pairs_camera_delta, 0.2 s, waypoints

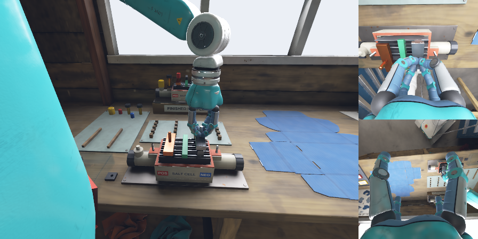R 253 -201 51, 0 88 47, -61 -37 70, 126, tips 0 -73 123, 72 0 123, 0 72 123, -72 0 123. L 56 30 378, 0 88 47, 75 -31 59, 2, tips 0 6 122, 7 0 123, 0 -9 123, -9 0 123. Base. Head 53 28. Camera 328, 0 -88 -47

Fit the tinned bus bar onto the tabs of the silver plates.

R: position x=+0 y=+0 z=+0 rotation rx=+0.0 ry=+0.0 rz=+0.0 middle middle_x=+0 middle_y=+0 middle_z=+0 | L: position x=+0 y=+0 z=+1 rotation rx=-0.5 ry=+0.2 rz=-0.4 grip=-2 thumb thumb_x=+1 thumb_y=-13 thumb_z=-8 index index_x=-14 index_y=-3 index_z=-9 middle middle_x=+2 middle_y=+22 middle_z=-15 ring ring_x=+23 ring_y=-2 ring_z=-16 | base forward=+0 left=+0 turn_left=+0.0
